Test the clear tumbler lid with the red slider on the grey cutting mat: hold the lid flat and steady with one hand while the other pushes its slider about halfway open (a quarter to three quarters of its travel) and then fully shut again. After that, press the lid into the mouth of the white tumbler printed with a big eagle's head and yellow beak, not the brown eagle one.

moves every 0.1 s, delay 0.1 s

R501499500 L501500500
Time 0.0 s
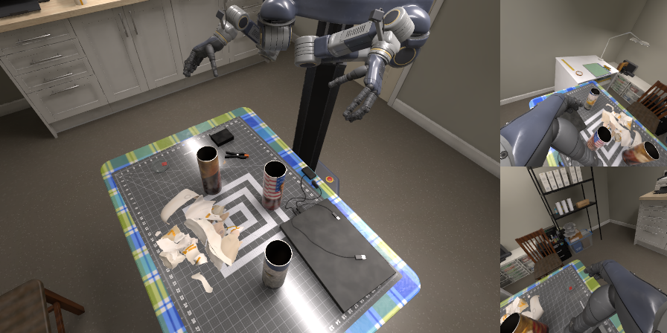C550 R457643480489566425403509522096t515488623i521606624m504606625r487607622l472604602e525661558 L564618408425565492480488597096t515512623i521394624m504394625r487393622l472396602e553624483

R501497500 L501498500
R501491501e501492500 L501491501e500492500
R501484501e502485498 L502483501e500483501
R502477500e500478500 L502478500e500478500
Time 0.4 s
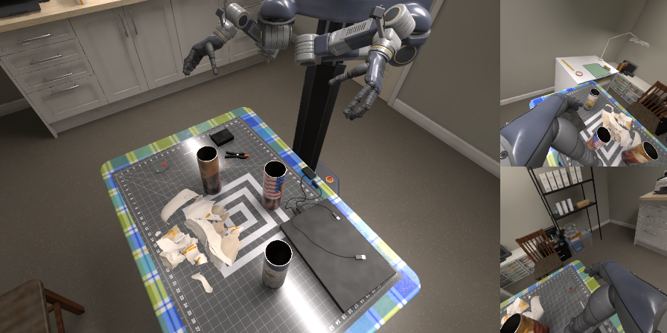C550 R457639480489566425403509522096t515488623i521606624m504606625r487607622l472604602e525657558 L564614408425566492480488597096t515512623i521394624m504394625r487393622l472396602e553620483

R502472500e495473504 L502474500e500475499
R501474500e496474503 L501474501e500476499
R501477500e499478501 L501477501e500478500
R501479501e501480500 L501479500e500480500
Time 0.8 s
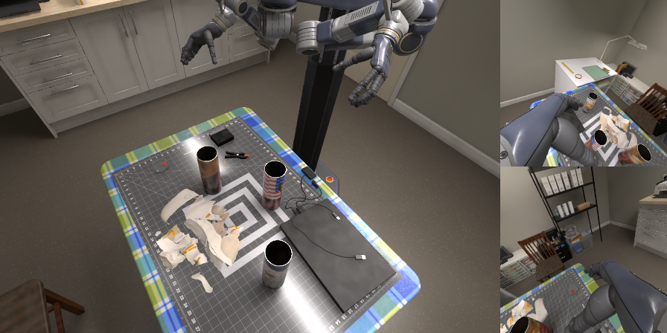C550 R457628480490566425403509522096t515488623i521606624m504606625r487607622l472604602e524645559 L564603409425566493480488597096t515512623i521394624m504394625r487393622l472396602e553610482

R501480501e501481500 L501480500e500480500
R501480500e501482499 L502481500e500481501
R502481500e502483497 L502482500e500482502
R502486500e506488495 L501486501e501486503
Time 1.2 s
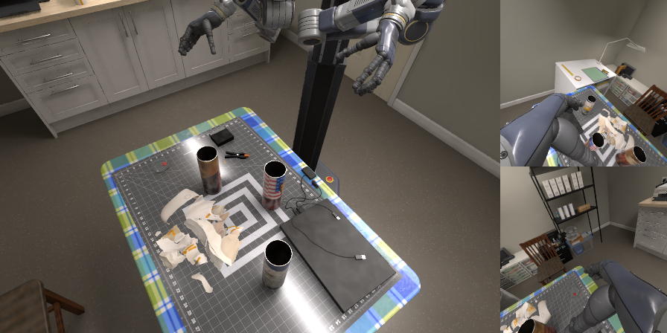C550 R457621480490566425403509522096t515488623i521606624m504606625r487607622l472604602e524639559 L564595408425566492480488597096t515512623i521394624m504394625r487393622l472396602e553603482

R501493500e504494497 Le501493502
R501498500
hold
hold
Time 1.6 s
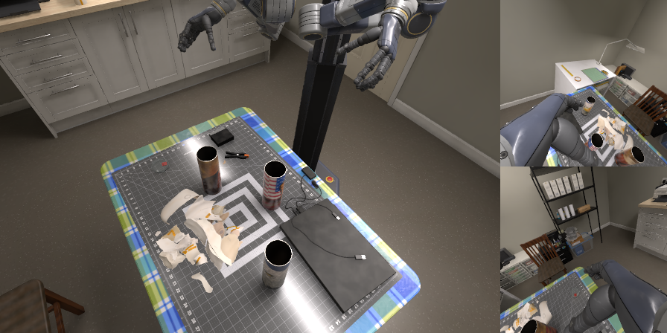C550 R457618480489566425403509522096t515488623i521606624m504606625r487607622l472604602e525636558 L564593409425566493480488597096t515512623i521394624m504394625r487393622l472396602e553600483

L502499500
L502499500
Rr500499500
Ri501500500m501500500r500482501l500495503
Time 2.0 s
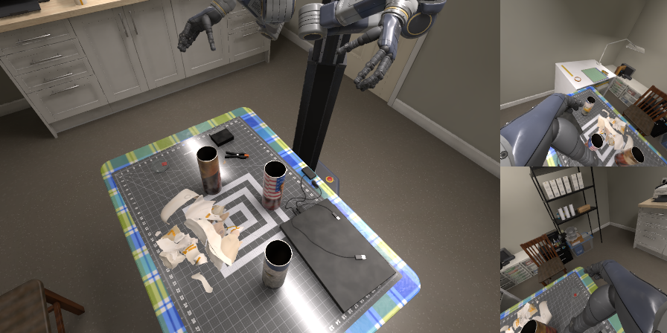C550 R457618480489566425403509522096t515488623i521606624m504606625r487607622l472604602e525636558 L564593408425566493480488597096t515512623i521394624m504394625r487393622l472396602e553599483

Ri502500500r501452490l503467506
Rm502500500r502437461l507440489
Ri502500500r502455449l507442460
Rr501481459l502469454
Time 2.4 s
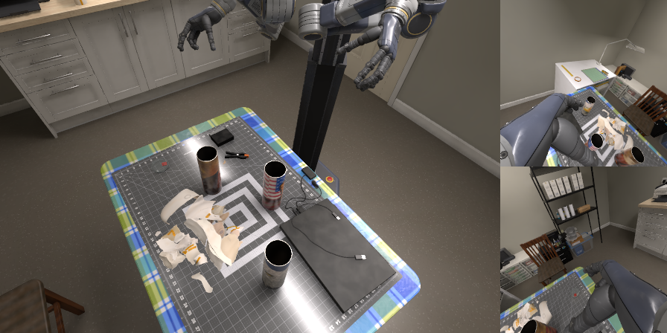C550 R457618480489566425403509522096t515488623i523605624m506606625r489542588l478545592e525635558 L564593408425566493480488597096t515512623i521394624m504394625r487393622l472396602e553599483

Rl500494469
Rr501500496l501501489
Rr501500498l500501497
Rr500501496l501500498 Lt514491502i501494498m500497500
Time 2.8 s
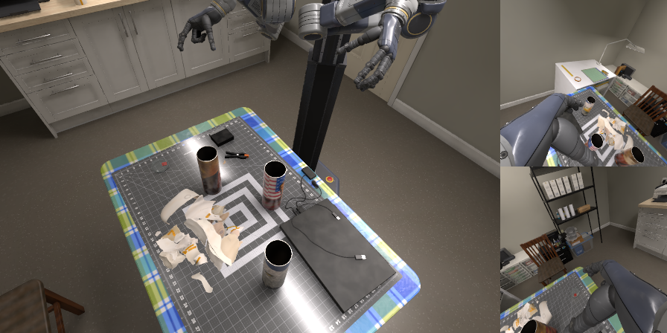C550 R457618480489566425403509522096t515488623i524605624m506606625r490540570l478539561e525635558 L564593408425566493480488597096t515512623i521394624m504394625r487393622l472396602e553599483

Lt545465498i502482491m500486497r499494498l499499499
Lt560434481i504473484m500477494r498484493l497496498
Lt542413461i505469477m500465485r496469483l493489492
Lt502417453i503480483m500471483r496475485l489481483
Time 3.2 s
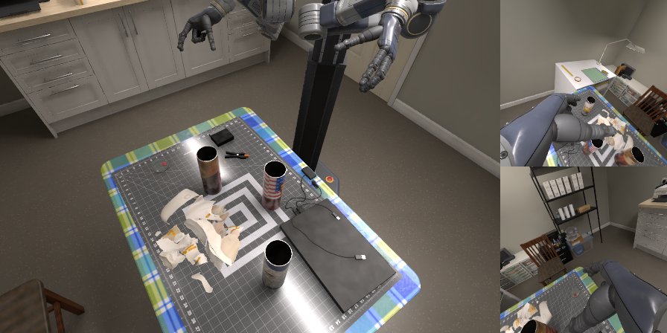C550 R457618480489566425403509522096t515488623i524605624m506606625r490540566l479539560e525635558 L564593408425566493480488597078t570468616i524374613m504375621r486382617l470395602e553599483

Lt480445468i502490490m500479484r497480484l492487488
Lt481475485m501491492
Lt490495500i497507506m500502502l498498497
Lt496511509i491536524m499538521r500517512l499504503
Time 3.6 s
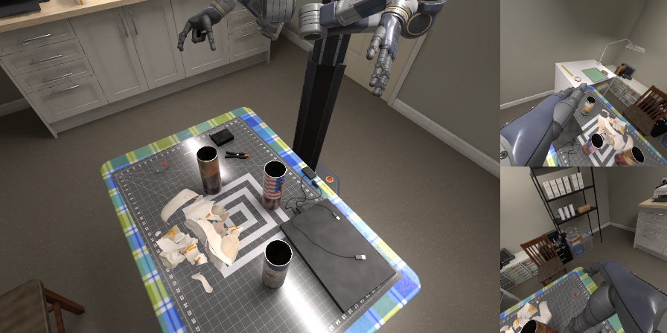C550 R457618480489566425403509522096t515488623i524605624m506606625r490540566l479539560e525635558 L564593408425566493480488597029t559399576i526360601m504350605r482357599l462381591e553599483

Lt490526513i490568528m500587510r504569518l504536515
Lt480539508i494580516m502596473r507598487l513571499
Lt468545496i499560502m503566453r507580453l516572468
Lt475534494r504536450l507543455
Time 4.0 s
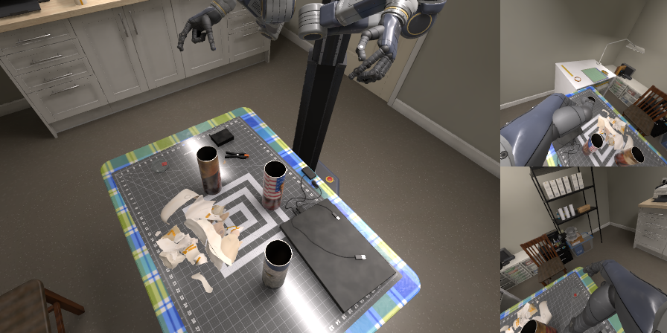C550 R457618480489566425403509522096t515488623i524605624m506606625r490540566l479539560e525635558 L564593408425566493480488597000t538435587i516442627m505452592r489454593l473451592e553599483

Lt485518494i501509498
Lt493507498i500503499m500501494l503499489
Lt498502498i500502499m500500495r500500498l501499496
L502498499t498502499
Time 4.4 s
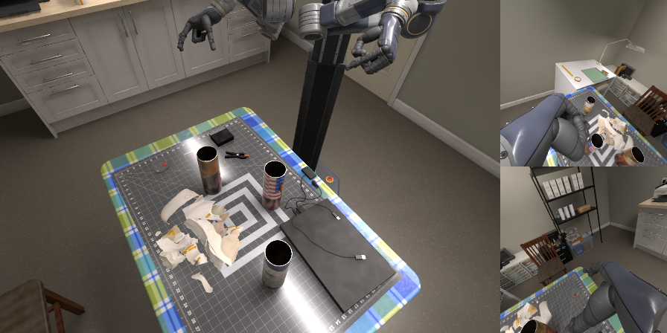C550 R457618480489566425403509522096t515488623i524605624m506606625r490540566l479539560e525635558 L564593408425566493480488597000t523454582i517451625m506456577r490460567l477462561e553599483

L502495497498499500500i500501500l500500499
L503490494495498501500t499501499e500504494
L505485491492497501500e500508489
L506479489490496500500e500509485
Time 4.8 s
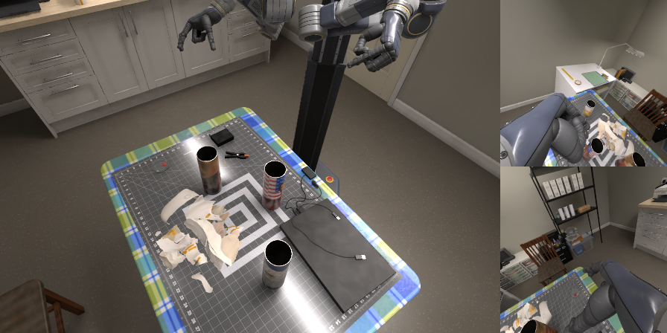C550 R457618480489566425403509522096t515488623i524605624m506606625r490540566l479539560e525635558 L565589406425564486477494597000t521456580i517452625m506456574r490460566l478461559e553601480

L506473487488495500500e500511482
L507469486485494501500e502513479
L506465487483494500500e504515474
L505461490481495499500e506516470
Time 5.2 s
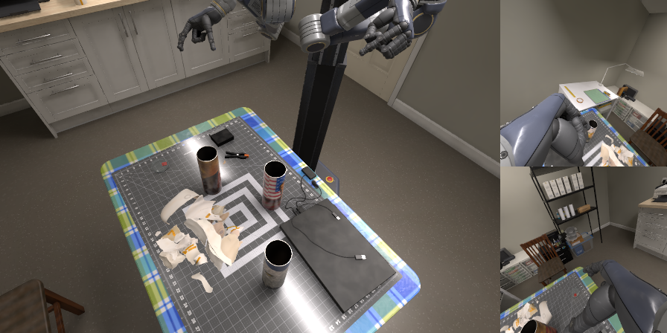C550 R457618480489566425403509522096t515488623i524605624m506606625r490540566l479539560e525635558 L567575399427559466469515594000t521456580i517453624m506456574r490460566l478461559e554606470

L502459492480495498500e508517468
L498459495479496497500e511518466
L494460499478497496500e514519465
L488463503478499495500e518519463
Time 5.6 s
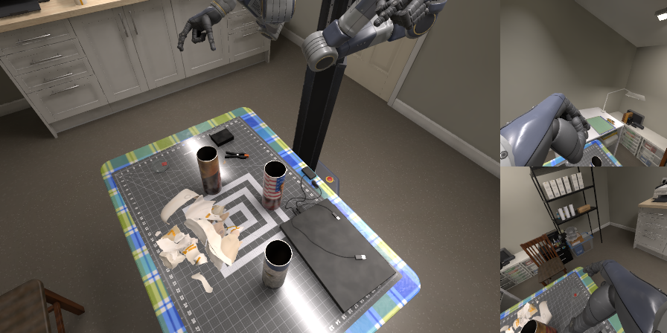C550 R457618480489566425403509522096t515488623i524605624m506606625r490540566l479539560e525635558 L566557396433549444465545582000t521456580i517453624m506456574r490460566l478461559e558613455

L481469505478500493500e522521464
L475478507480501491500e525522465
L468488508482503489500e529521466
L463497508484505488500e532520467
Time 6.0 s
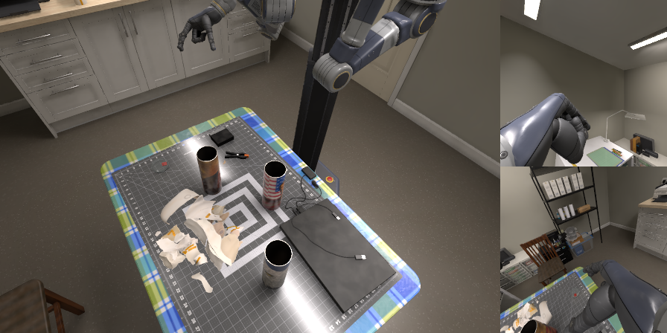C550 R457618480490566425403509522096t515488623i524605624m506606625r490540566l479539560e525635558 L555546398438539432474572565000t521456580i517453624m506456574r490460566l478461559e569622439

L461507508486507489500e535519469
L460516507490510492500e539518469
L460524506495513496500e542515471
L463532504500514498500e543513474
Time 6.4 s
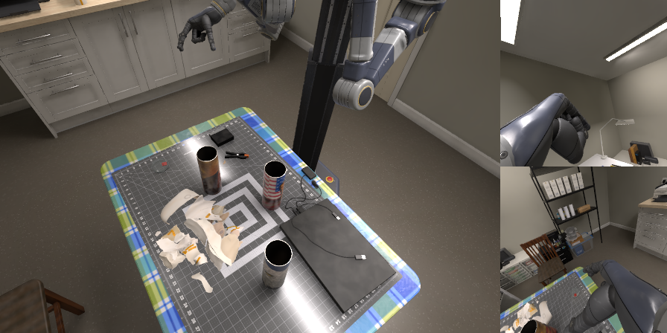C550 R457618480489566425403509522096t515488623i524605624m506606625r490540566l479539560e525635558 L536553401434537435492583555000t521456580i517453624m506456574r490460566l478461559e586629426

L466541503505515499500e544511478
L470550502510514498500e545510481
L475558501514513498500e545510486
L482563500517512498500e544510491
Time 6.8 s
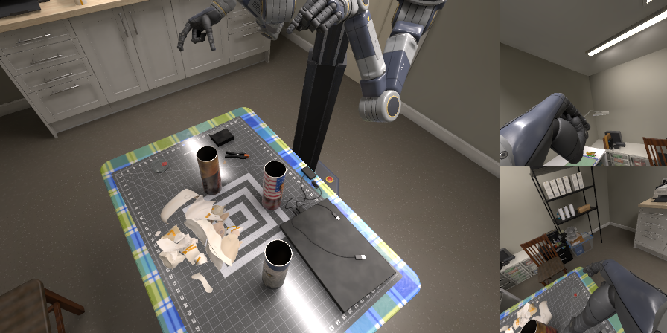C550 R457618480490566425403509522096t515488623i524605624m506606625r490540566l479539560e525635558 L523571402425545451505577563000t521456580i517453624m506456574r490460566l478461559e600633419

L489565500520510498500e541509494
L494564500522508498500e538507497
L499562501522505498500e535506499
L503558503522503499500e532505501
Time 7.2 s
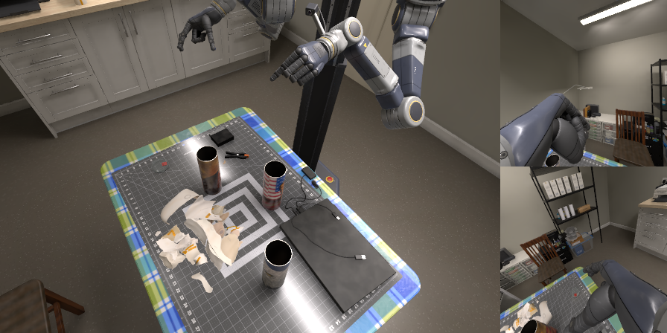C550 R457618480490566425403509522096t515488623i524605624m506606625r490540566l479539560e525635558 L518601402421558478517555582000t521456580i517453624m506456574r490460566l478461559e618637416

L505553505522502499500e529505503
L507547505520501499500e525504504
L508541505518500499500e521503504
L508534505516499500500e517502503
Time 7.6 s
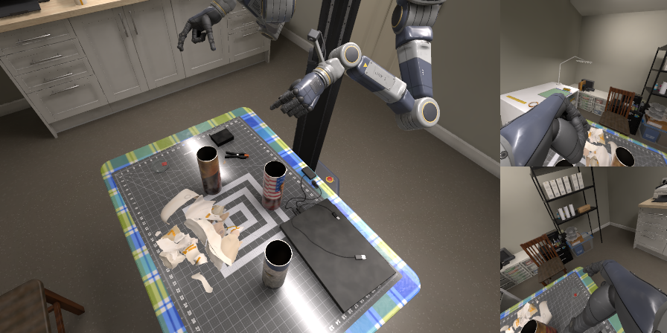C550 R457618480490566425403509522096t515488623i524605624m506606625r490540566l479539560e525635558 L520626405422562500519523595000t521456580i517453624m506456574r490460566l478461559e633640418

L507526505513499500500e513502503
L506519505509499499500e510501502
L504512504506500499500e506500501
L502506502503500500500e503500500
